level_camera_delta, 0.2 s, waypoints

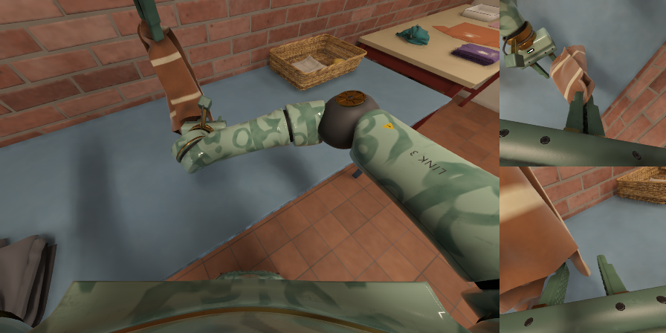R -120 354 413, -3 38 92, 100 -1 3, 44. L -185 121 399, -13 97 21, -76 -23 60, 3. Base. Head 0 56. Camera 499, 0 83 56, 100 0 0

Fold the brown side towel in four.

R502501506500500501495 L500500500500500500497 B500500500
